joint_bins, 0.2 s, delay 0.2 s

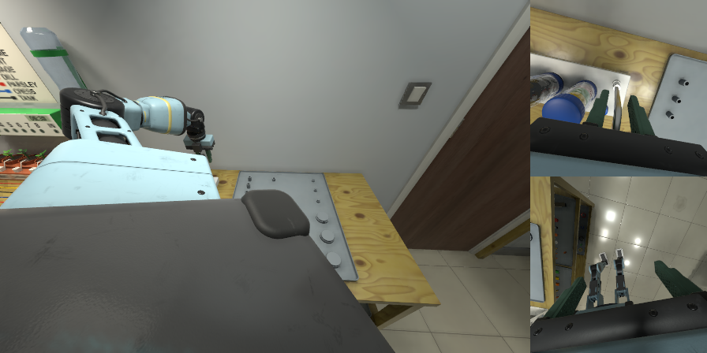R joints 105 39 -56 131 -71 116 -85, 325 -168 348, 0 0 -100, 0 -100 0, 110. L joints 86 116 -93 77 -76 62 -158, 141 805 156, 6 12 -99, 89 -45 0, 32. Torso joints 460. Base. Head 66 39. Camera 115 78 608, 32 71 -63, 91 -41 0

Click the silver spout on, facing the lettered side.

128 128 128 128 128 128 128 255 126 131 136 129 127 134 128 73 128 128 128 128 128 128
